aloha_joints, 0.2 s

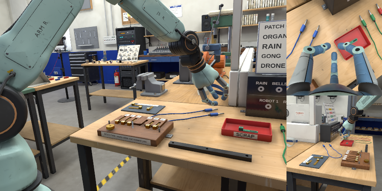R joints 36 24 97 1 16 118, 500 -396 110, 42 -40 -82, -85 -49 -20, 23, tips 0 -20 147, 16 9 147, -17 10 147. Torso joints 226. Base. Camera -289 -466 332, 88 41 -25, 41 -91 -6
[0.632, 0.424, 1.694, 0.024, 0.279, 2.065, 0.16, 0.000, -0.020, 0.147, 0.016, 0.009, 0.147, -0.017, 0.010, 0.147, 0.226, 0.000, 0.000, 0.000]

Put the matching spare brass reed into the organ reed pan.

[0.553, 0.352, 1.817, 0.027, 0.147, 2.134, 0.16, 0.000, -0.020, 0.147, 0.016, 0.009, 0.147, -0.017, 0.010, 0.147, 0.226, 0.000, 0.000, 0.000]
